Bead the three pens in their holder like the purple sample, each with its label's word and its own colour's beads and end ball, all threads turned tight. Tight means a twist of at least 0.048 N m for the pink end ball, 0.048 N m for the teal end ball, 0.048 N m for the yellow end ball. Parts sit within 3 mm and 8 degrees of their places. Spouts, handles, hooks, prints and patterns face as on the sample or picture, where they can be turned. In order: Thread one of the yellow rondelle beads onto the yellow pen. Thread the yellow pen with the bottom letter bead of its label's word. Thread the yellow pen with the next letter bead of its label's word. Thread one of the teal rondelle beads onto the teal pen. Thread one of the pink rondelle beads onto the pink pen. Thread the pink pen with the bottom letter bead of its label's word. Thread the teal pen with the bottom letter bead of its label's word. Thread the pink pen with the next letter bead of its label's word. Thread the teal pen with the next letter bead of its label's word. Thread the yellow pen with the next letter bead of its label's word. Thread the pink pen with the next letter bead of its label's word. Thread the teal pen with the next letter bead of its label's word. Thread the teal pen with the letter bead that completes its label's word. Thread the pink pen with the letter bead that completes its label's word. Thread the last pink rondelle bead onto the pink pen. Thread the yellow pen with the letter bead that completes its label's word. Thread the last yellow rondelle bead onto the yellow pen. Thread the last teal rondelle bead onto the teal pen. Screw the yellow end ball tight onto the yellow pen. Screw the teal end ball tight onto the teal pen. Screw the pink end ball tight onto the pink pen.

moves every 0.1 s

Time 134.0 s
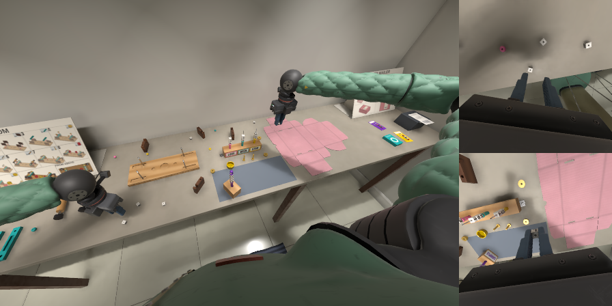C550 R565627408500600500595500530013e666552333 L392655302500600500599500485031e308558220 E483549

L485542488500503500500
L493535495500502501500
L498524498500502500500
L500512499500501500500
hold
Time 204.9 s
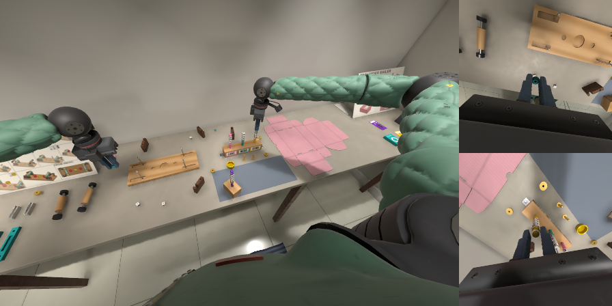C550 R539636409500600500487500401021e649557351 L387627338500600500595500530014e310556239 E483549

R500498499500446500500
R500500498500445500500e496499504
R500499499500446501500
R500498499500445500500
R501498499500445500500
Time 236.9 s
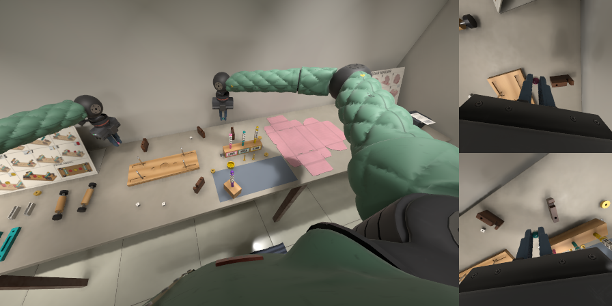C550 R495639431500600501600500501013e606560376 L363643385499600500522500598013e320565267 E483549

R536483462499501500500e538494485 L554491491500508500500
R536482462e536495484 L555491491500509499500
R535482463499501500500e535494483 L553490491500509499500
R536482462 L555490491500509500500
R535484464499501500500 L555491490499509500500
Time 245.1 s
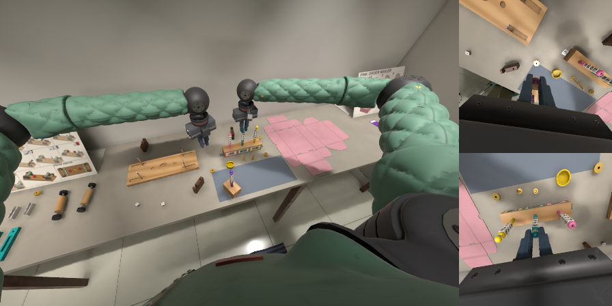C550 R521635403500600500403500475013e638562358 L474626367500600500581500559013e358561318 E483549

R499499499500551500500
R500499499500551500500
R500499499500552500500e495504503
R499499499500552500500
R499499498500551500500
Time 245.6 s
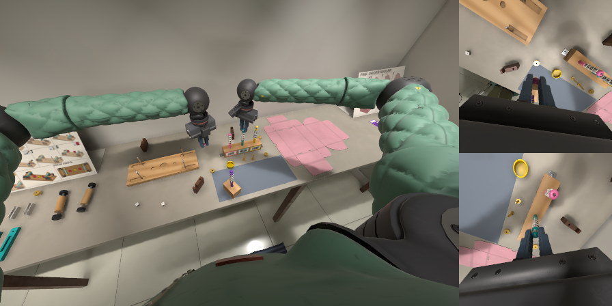C550 R521635403500600500425500566013e638563358 L474626367500600500581500559013e358561318 E483549

R499499498501551500500
R500499499500551500500e494506503
R500499499500547500500
R499499499500531500500
hold
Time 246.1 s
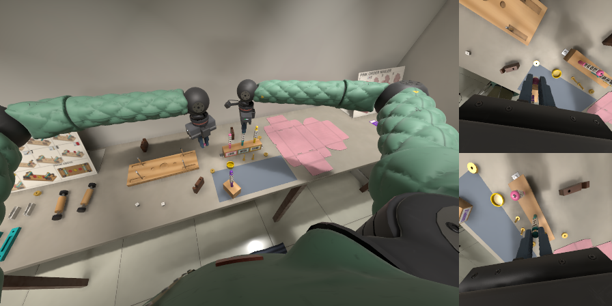C550 R521635403500600500499500600013e638566358 L474627367500600500581500559013e358561318 E483549

hold
hold
R500499498500477500510e494499504
R500499498500454500508
R499499499500446500500
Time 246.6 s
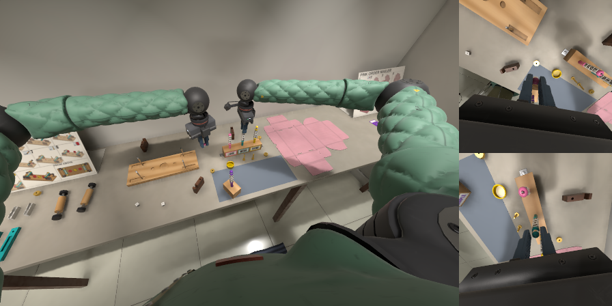C550 R521635402500600500467500594023e638564358 L474626367500600500581500559013e358561318 E483549

R499498499500445500500e495497504
R499498499500446500500
R500498499500445500500
R499498498500445500500e496500503
R499498498500445500500
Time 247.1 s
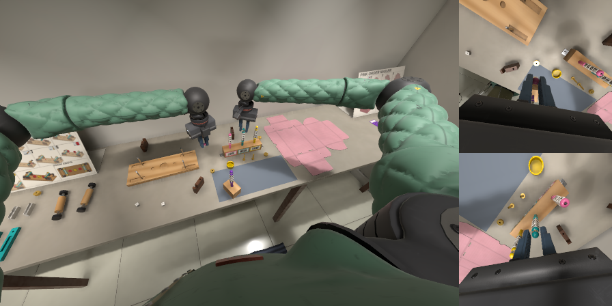C550 R521636403500600500402500520021e638563358 L474626367500600500581500559013e358561318 E483549

R499498499500445500500e495497504
R500499499500446500500
R500498499500445500500
R500498498500446500500e496499503
R499498498500446500500
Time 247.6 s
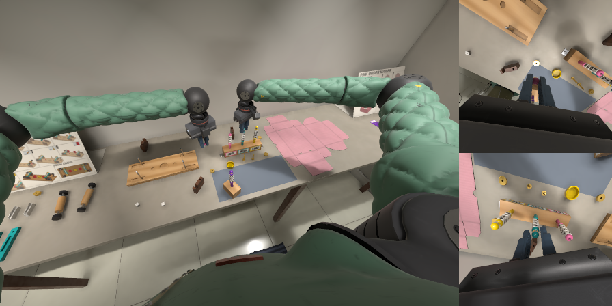C550 R521636402500600500434500425021e638561358 L474626367500600500581500559013e358561318 E483549

R499498499500446500500
R499499499500446500500e495497504
R500498499500445500500
R499497499500446500500
R500499498500446500500
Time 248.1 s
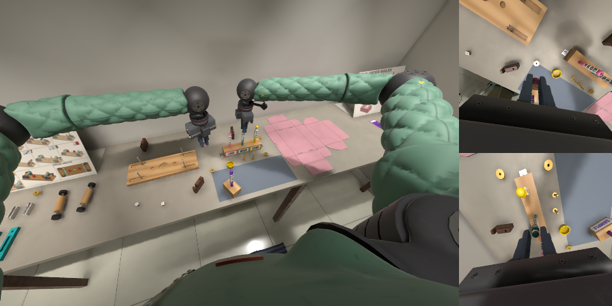C550 R521635403500600500532500405021e637559359 L474626367500600500581500559013e358561318 E483549

R500499498500447500500e496498503
R499498499500446500500
R499498499500445500500
R499499499500446500500
R500498499500445500500e494498504
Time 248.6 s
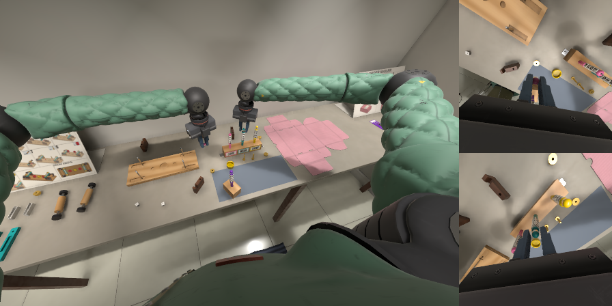C550 R521635403500600500598500479021e638558359 L474626367500600500581500559013e358561318 E483549

R500498499500446499500
R499497499500446500500
R499499498500446500500e494499504
R500499498500446500500
R499498499500453500488
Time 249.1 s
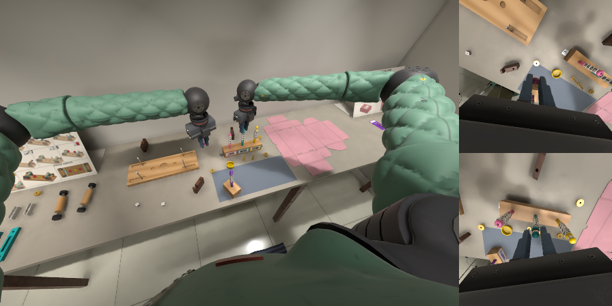C550 R521636402500600500568500573021e637556359 L474627367500600500581500559013e358561318 E483549

R499498499500492500500
R499498499500532500500e494501504
R500499498500551500500
R500499498500554500500
R499499498500555500500
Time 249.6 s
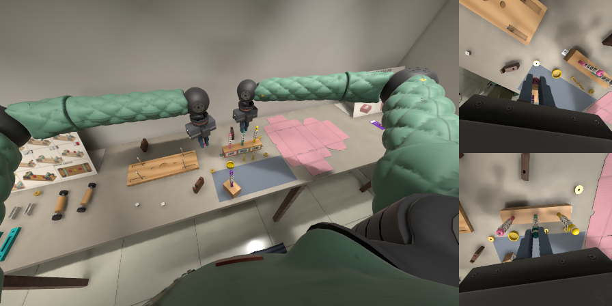C550 R521636403500600500594500534013e637557359 L474627367500600500581500559013e358561318 E483549

R499499499500555499490e494505504
R499499499500555499500
R499499499500554500500
R500499498501554500500e497505502
R500499498501555500500
